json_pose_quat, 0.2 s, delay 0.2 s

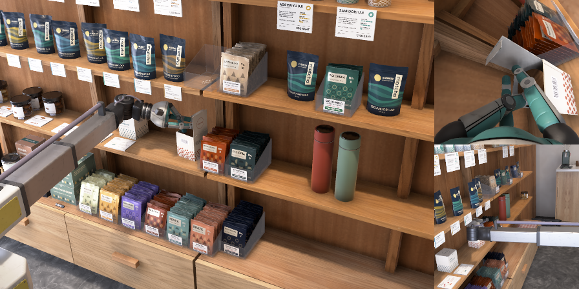R 158 960 135, 89 41 -20, -18 -9 -98, 40, tips 0 48 112, 12 13 156, -16 8 156. Camera 1047 -435 955, -43 76 -49, 88 48 -3
{"arm": {"position": [0.158, 0.960, 0.135], "rotation": [0.532, -0.654, 0.414, -0.342], "gripper": 0.040, "thumb": [0.000, 0.048, 0.112], "index": [0.012, 0.013, 0.156], "middle": [-0.016, 0.008, 0.156]}}

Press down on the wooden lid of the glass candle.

{"arm": {"position": [0.148, 0.894, 0.163], "rotation": [0.568, -0.624, 0.397, -0.362], "gripper": 0.035, "thumb": [0.000, 0.040, 0.124], "index": [0.012, 0.012, 0.155]}}
